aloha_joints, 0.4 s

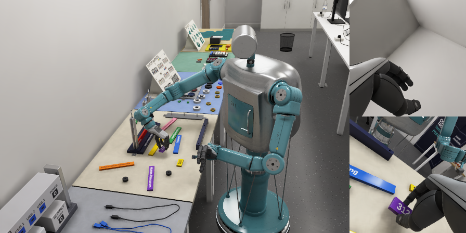R joints 66 34 -61 66 -80 90 84, 499 -209 49, -1 1 -100, -51 86 1, 11, tips 15 28 124, 16 64 125, 7 44 65. L joints 35 21 -57 99 94 98 -101, 542 236 221, 70 70 -17, -13 -12 -98, 32, tips 14 -23 125, 21 -70 125, 4 -70 125. Torso joints 265. Base. Camera 1105 1110 1005, -41 -78 -47, -87 49 -6
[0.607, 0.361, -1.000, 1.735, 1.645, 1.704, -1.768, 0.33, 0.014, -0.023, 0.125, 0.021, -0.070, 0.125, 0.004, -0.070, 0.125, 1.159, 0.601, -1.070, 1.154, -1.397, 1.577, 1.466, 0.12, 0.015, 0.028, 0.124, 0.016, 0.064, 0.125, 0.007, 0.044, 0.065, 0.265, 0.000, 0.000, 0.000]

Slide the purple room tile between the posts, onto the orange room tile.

[0.607, 0.361, -1.000, 1.736, 1.644, 1.705, -1.770, 0.33, 0.014, -0.023, 0.125, 0.021, -0.070, 0.125, 0.005, -0.070, 0.125, 1.156, 0.650, -1.041, 1.243, -1.377, 1.553, 1.522, 0.00, 0.018, 0.049, 0.117, 0.018, 0.045, 0.119, 0.007, 0.044, 0.063, 0.265, 0.000, 0.000, 0.000]
